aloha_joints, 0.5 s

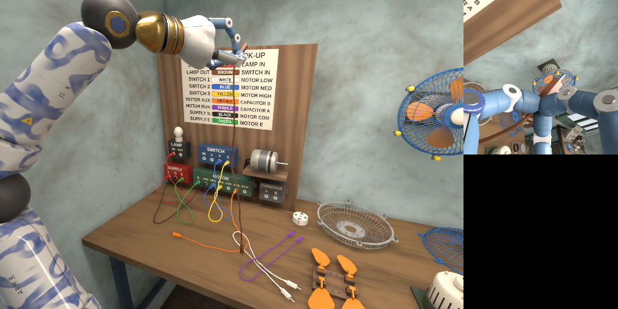R joints 80 -29 23 72 41 53 41, 413 -130 608, 88 -47 -8, -37 -78 51, 1, tips 0 -9 133, 5 3 130, -8 7 133. Torso joints 327. Base. Camera -66 -306 547, 88 35 -33, 37 -93 2
[1.397, -0.514, 0.402, 1.250, 0.719, 0.922, 0.720, 0.01, 0.000, -0.009, 0.133, 0.005, 0.003, 0.130, -0.008, 0.007, 0.133, 0.327, 0.000, 0.000, 0.000]

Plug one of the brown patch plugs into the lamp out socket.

[1.398, -0.514, 0.402, 1.249, 0.719, 0.922, 0.720, 0.00, 0.000, -0.003, 0.129, 0.000, 0.000, 0.127, 0.001, 0.000, 0.126, 0.327, 0.000, 0.000, 0.000]
